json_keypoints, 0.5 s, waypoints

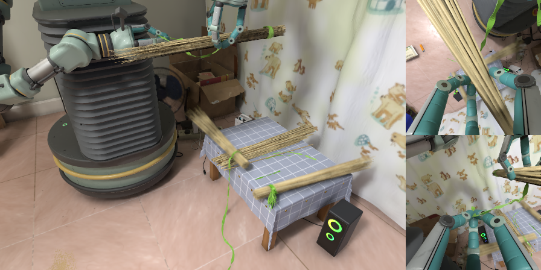R 315 161 653, 5 100 -1, 60 -4 -80, 0, tips 0 -6 147, 6 4 148, -4 3 147. L 486 250 671, -14 -13 -98, -99 0 14, 28, tips 0 41 147, 8 -10 147, -8 -10 147. Camera 1063 -102 834, -74 38 -56, 47 88 -2
{"right": {"points": [309.4, 40.7, 654.2, 309.3, 161.0, 660.8, 321.4, 160.2, 644.9], "thumb": [0.0, -6.2, 147.1], "index": [5.7, 3.7, 148.1], "middle": [-3.9, 2.5, 147.2]}, "left": {"points": [502.4, 265.3, 788.8, 461.9, 250.2, 674.3, 509.5, 250.2, 667.5], "thumb": [0.0, 41.3, 146.7], "index": [8.0, -9.6, 146.8], "middle": [-7.9, -9.5, 147.0]}}

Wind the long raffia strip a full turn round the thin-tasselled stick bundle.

{"right": {"points": [377.6, 10.0, 767.6, 391.6, 130.6, 800.5, 373.4, 129.2, 727.6], "thumb": [0.0, 27.6, 120.6], "index": [-34.7, -19.9, 104.5], "middle": [33.9, -19.7, 105.6]}, "left": {"points": [502.6, 265.2, 789.5, 469.4, 250.1, 674.0, 502.2, 250.1, 669.3], "thumb": [0.0, 11.7, 136.4], "index": [-5.3, 10.4, 134.6], "middle": [6.8, 8.0, 135.1]}}
